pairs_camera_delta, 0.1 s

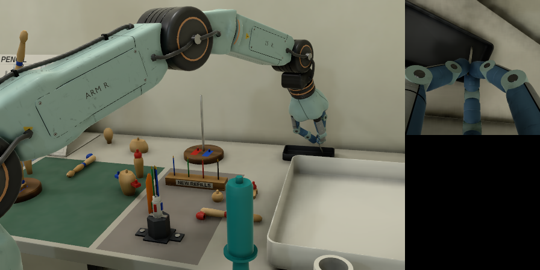R 297 7 1092, 39 73 56, 89 -15 -43, 0, tips 0 -12 146, 3 2 146, -5 2 146. Base. Camera 1202, -4 -94 -33

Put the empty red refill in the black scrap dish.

position x=-12 y=+7 z=+10 rotation rx=+0.0 ry=+0.0 rz=-0.1 grip=+1 thumb thumb_x=+0 thumb_y=+6 thumb_z=-3 index index_x=-7 index_y=-4 index_z=-4 middle middle_x=+7 middle_y=-3 middle_z=-4 | base forward=+0 left=+0 turn_left=+0.0
